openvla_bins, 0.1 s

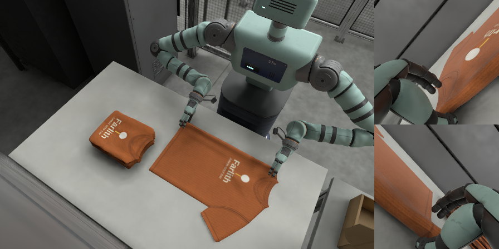R -5 -6 1188, -28 82 50, -44 36 -82, 43, tips 13 13 104, 17 68 105, 3 68 106. L 361 193 1071, -28 82 50, 45 -35 82, 43, tips 13 -13 104, 18 -68 105, 3 -68 105. Base. Camera 1028, 2 -53 -85

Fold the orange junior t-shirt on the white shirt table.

128 128 128 128 128 128 146 128 128 128 128 128 128 128 128 128 128 128 128 128 128 128 146 128 129 128 128 128 128 128 128 128 128 128 128
